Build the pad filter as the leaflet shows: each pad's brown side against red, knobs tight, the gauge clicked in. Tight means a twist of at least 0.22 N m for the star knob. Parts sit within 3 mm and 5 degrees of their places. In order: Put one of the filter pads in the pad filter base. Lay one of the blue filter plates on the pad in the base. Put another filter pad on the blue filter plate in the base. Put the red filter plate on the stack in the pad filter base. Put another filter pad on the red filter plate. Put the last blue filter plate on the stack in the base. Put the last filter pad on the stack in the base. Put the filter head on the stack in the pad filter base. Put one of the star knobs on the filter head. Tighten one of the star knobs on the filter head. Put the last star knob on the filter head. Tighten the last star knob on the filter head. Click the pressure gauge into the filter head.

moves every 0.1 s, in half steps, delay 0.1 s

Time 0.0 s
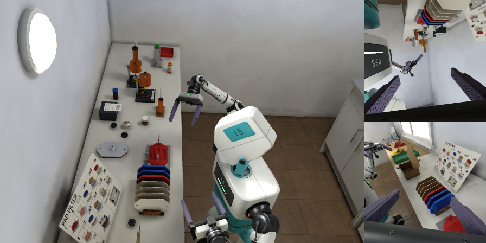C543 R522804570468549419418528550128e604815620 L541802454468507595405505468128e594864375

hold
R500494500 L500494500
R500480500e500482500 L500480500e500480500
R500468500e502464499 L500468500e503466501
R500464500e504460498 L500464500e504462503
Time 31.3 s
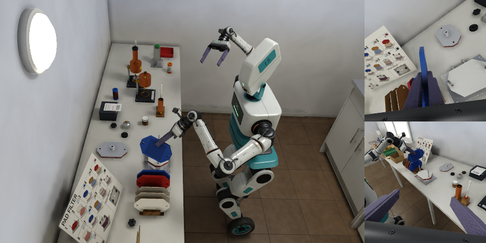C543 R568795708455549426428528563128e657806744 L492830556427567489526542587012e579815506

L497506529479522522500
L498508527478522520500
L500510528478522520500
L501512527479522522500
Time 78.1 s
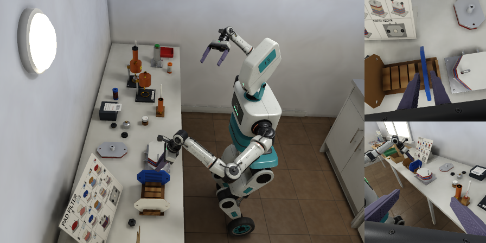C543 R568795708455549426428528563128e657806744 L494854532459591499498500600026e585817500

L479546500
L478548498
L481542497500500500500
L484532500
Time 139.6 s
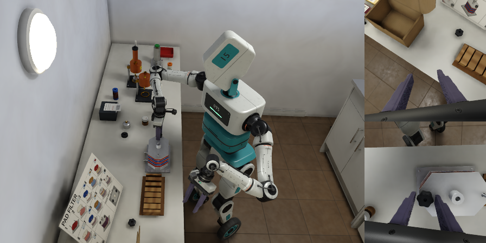C543 R493861600500600500515500401048e483797674 L537843467470591473433500574060e624814473

R500500500500394500500
R500500500500394500500
R500500500500394500500e498488502
R500500500500394500500
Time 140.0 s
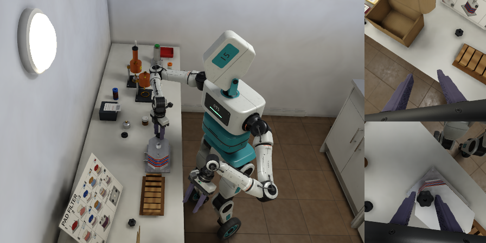C543 R493862600500600501576500435048e483796674 L537843467470591473433500574060e624814473

R500500500500394500500
R500500500498394500500
R500500500498394500500
R500500500500394500500
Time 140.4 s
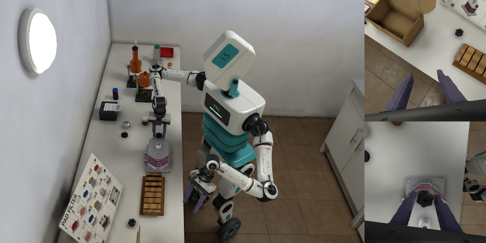C543 R493862600500600500598500519048e483796675 L537843467470591473433500574060e623814473

R500500500500394500500
R500500500500394500500
R500500500500394502500e498488498
R500500498500392500500
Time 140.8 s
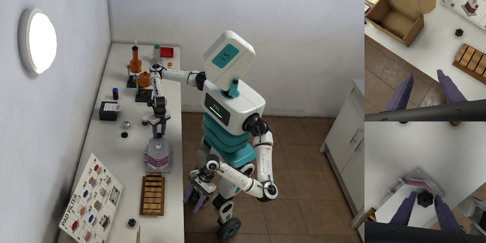C543 R493862600500600500562500578048e483795675 L537843467470591473433500574060e623814473

R500500500500394500500
R500500500498394500500
R500500500498394500500
R502500500500394500500
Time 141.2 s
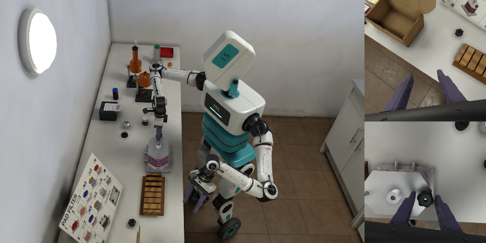C543 R493862600500600499487501599048e483794675 L537843467470591473433500574060e623815473

R502500500500394500500
R500500500500394500500
R500500500500402500500e498490496
R500500500500438500500
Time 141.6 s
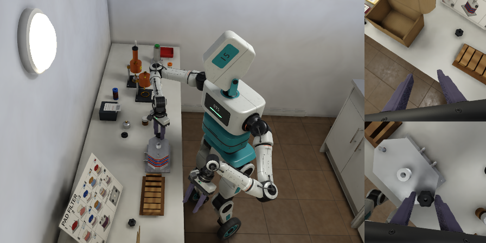C543 R493862600500600500415500553048e483793675 L537843467470591473433500574060e623814473

R500500500500478500500
hold
R500500500500500500460
R498500500500500500460
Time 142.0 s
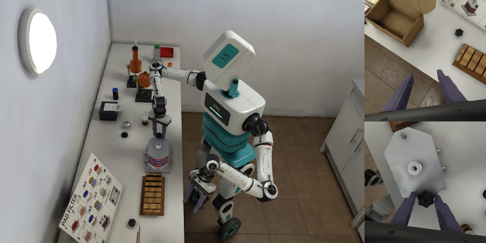C543 R493862600500600500410500544048e483793675 L537843467470591473433500574060e623814473

R500500500500500500460
R500500500
R500500500500500500460
R502500500500500500490
R500500500500508500490
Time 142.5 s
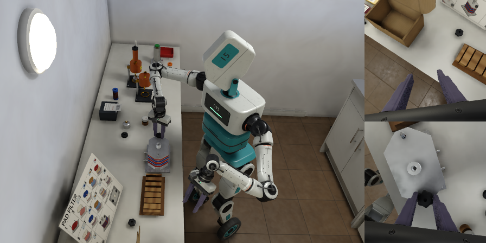C543 R493862600500600500410500544037e483793675 L537843467470591473433500574060e623814473

R500500500500546500490
R500500500500586500500
R500500500500602500500
R500500500500606500500
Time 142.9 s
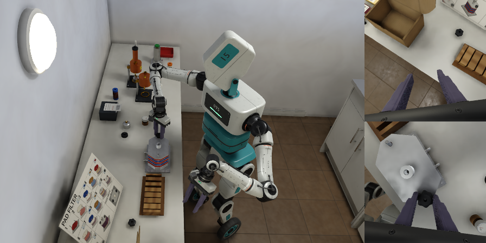C543 R493862600500600500437500578037e483794675 L537843467470591473433500574060e623814473

R500500500500606500500
R500500500500606500500e500498498
R500500500500606500500
R500500500500608500500
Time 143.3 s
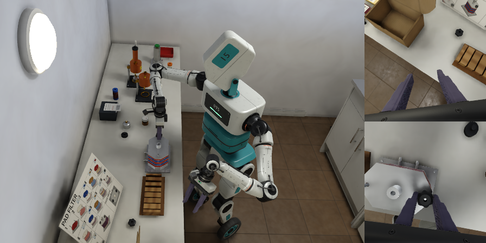C543 R493862600500600499512501599037e483794675 L537843467470591473433500574060e624814473

R500500500500608500500
R500500500500606500500
R500500500500606500500
R500500500500606500500e498496496
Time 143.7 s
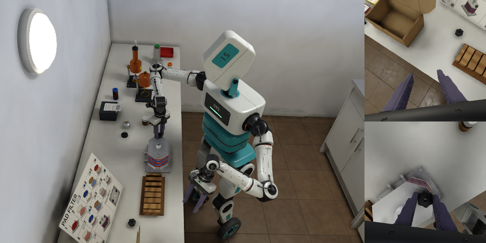C543 R493862600499600500586501551037e483796675 L537843467470591473433500574060e624814473

R500500500500606500500
R500500500500608500500
R500500500500608500500
R500500500500606500500
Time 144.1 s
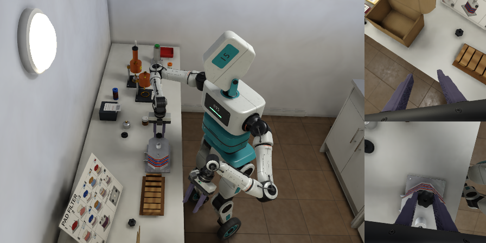C543 R493862600499600500596501473037e483796675 L537843467470591473433500574060e623815473

R500500500500606500500
R500500500500606500500
R500500500500606500500e500500498
R500500500500608500500
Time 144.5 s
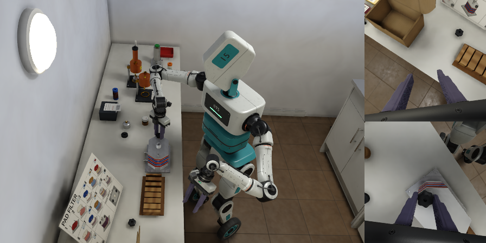C543 R493862600499600500556501417037e483797674 L537843467470591473433500574060e623814473

R500500500500608500500
R500500500500606500500
R500500500500606500500
R500500500500608500500e500500500
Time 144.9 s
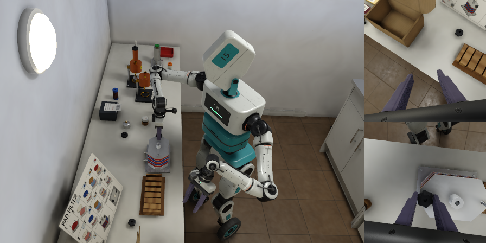C543 R493862600500600501469500405037e484799674 L537843467470591473433500574060e624814473

R500500500500608500500
R500500500500598500500
R500500500500562500500
hold
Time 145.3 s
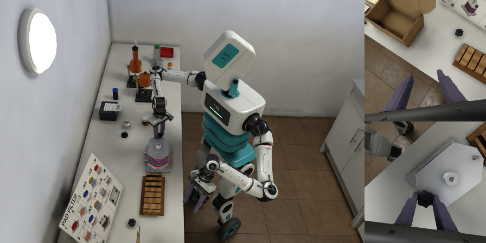C543 R493862600500600500417500444037e484799674 L537843467470591473433500574060e624814473

hold
hold
R500500500500500500511
hold
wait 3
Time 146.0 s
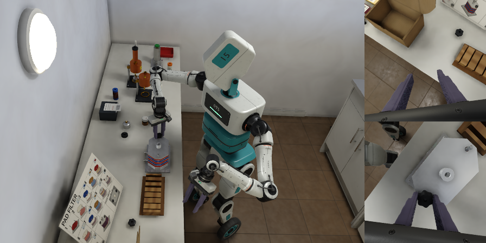C543 R493862600500600500416500446045e484799674 L537843467470591473433500574060e624814473

hold
R500500500500476500500
R500500500500434500500
R500500500500404500500
